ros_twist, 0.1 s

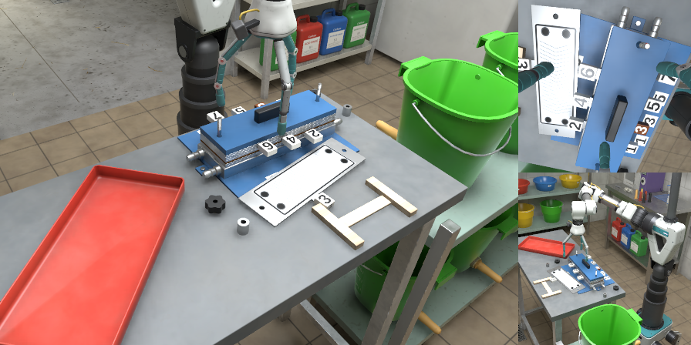R 493 -273 129, 0 0 -100, -92 40 0, 142, tips 0 -77 200, 67 40 200, -67 39 200. Base. Camera 987 -841 587, -51 58 -63, 72 69 7

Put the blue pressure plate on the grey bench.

twist: {linear: {x: -0.062, y: 0.087, z: 0.024}, angular: {x: -0.02, y: -0.01, z: 0.40}}
gripper: {position: 0.143}
thumb: {thumb_x: 0.000, thumb_y: 0.000, thumb_z: 0.000}
index: {index_x: 0.005, index_y: -0.010, index_z: -0.003}
middle: {middle_x: 0.000, middle_y: 0.000, middle_z: 0.000}
cmd_vel: {linear: {x: 0.000, y: 0.000}, angular: {z: 0.00}}
